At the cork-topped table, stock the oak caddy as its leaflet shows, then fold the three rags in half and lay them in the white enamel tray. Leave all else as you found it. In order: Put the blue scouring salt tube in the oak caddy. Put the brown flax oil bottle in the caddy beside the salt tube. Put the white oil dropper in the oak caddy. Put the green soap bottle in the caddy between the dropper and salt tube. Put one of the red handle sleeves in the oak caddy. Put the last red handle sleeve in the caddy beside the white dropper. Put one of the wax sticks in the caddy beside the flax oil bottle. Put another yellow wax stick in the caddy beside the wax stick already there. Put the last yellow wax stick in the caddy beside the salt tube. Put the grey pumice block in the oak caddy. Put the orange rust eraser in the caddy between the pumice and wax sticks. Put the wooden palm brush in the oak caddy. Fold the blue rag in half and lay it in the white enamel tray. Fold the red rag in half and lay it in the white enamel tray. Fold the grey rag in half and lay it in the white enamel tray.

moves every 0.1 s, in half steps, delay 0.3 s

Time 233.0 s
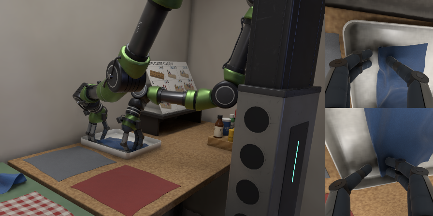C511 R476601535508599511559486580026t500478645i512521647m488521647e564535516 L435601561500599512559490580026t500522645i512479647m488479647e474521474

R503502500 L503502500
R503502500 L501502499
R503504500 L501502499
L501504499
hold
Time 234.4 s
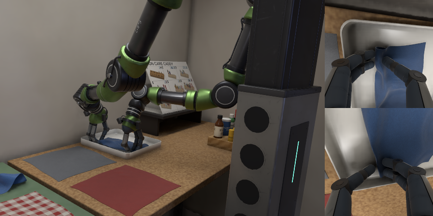C511 R476602535508599511559486580004t500490642i512511644m488511644e564535516 L435602561500599512559491580004t500510641i512489644m488489644e474520475

R503500503t500507497i500494498m500494498 L504502504t500493497i500508498m500507498
R503500503t500510496i500492497m500492497 L504502504t500494498
R506500503t500496503i500503502m500502502 L504502501t500491496i500508497m500508497
Rt500496502i500501501m500502501 L504502501t500491496i500508497
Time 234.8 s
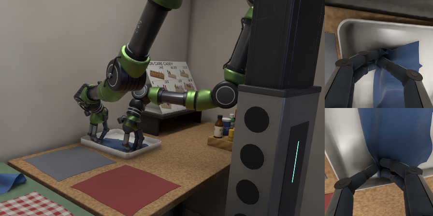C511 R477602536508599511559486580003t500490643i512510645m488510645e564535516 L436603562500599512559490580000t500506641i512492643m488493643e474520476

R504500501t500504499i500495499m500495499 L504504501t500490495i500509496m500509497
Rt500514493i500488495m500488495 Lt500489495i500510496
hold
R501502501t500511495
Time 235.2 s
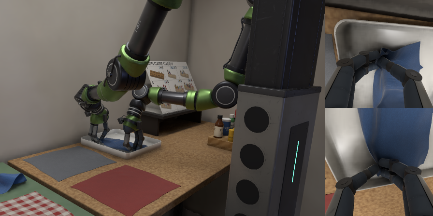C511 R477602536508599511559486580001t500491643i512509645m488509645e565535516 L436603563500599512559490580000t500506641i512493644m488493643e473519476

Rt500509496i500492497m500493497 L503500497m500509496
R503504500t500508497i500493498m500494498
Rt500507497i500494498m500495498 L503502497
R501502499t500506497
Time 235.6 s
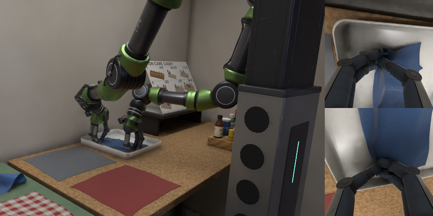C511 R477603536508599511559486580000t500494642i512506644m488506644e565535516 L436603563500599512559490580000t500506641i512493644m488494644e473519477

R501502499t500506498i500495498m500496499
Rt500505498i500496498m500497499
Rt500510496i500492497m500492497 L501502499
Rt500514493i500488495m500489495 Li500510496
hold
Rt500514492i500487494
Lm500510496
Rm500488495
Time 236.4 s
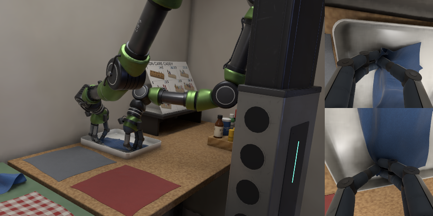C511 R477603537508599511559486580000t500494643i512506645m488505645e564535516 L436603563500599512559490580000t500506641i512493644m488494644e473519477

hold
Lt500488494
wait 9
R503498500 L504500499
R503496500 L503496500
R504490501 L506490503
R507482504 L508482506
R510474507497500500500 L513474510499500501500
R510468510 L514466514
R514464514496500501500 L515462519i500510496
R515460519 L518460521499500501500
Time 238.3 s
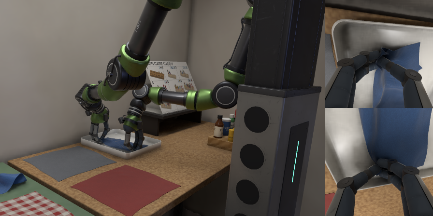C511 R478601537508599511559486580000t500494643i512506645m488505645e565535516 L437602564500599512559490580000t500506641i512493644m488494644e474520476

R518460521496500501500 L522460526497500503500
R521460524 L524460527i500511495
R522462526496500501500 L525460529497500503500
R524464527 L524462530497500503500
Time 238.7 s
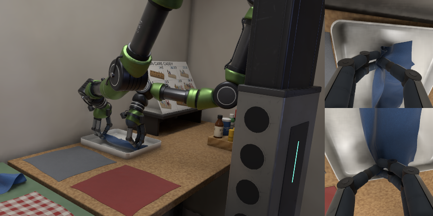C511 R480595540507599509559489580000t500494643i512506645m488505645e567536516 L440595567499599511559492580000t500506641i512494644m488494644e476520477

R524464527496500499500 L525462529497500503500
R522464528496500499500 L524464530497500503500
R522464528494500500500 L527464530497500503500
R522464528 L524464530497500503500
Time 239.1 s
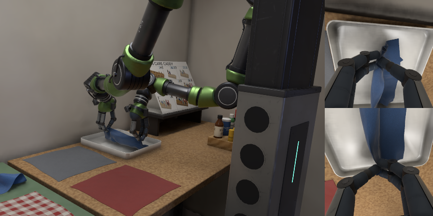C511 R483589544506600507559491580000t500494643i512506645m488505645e568536517 L443590572498600509559494580000t500506641i512494644m488494644e478519480

R524464527496500501500 L527462530497500503500
R524464527 L525462529497500503500
R524464527496500501500 L525462529499500504500
R524464527496500499500 L524462530499500504500
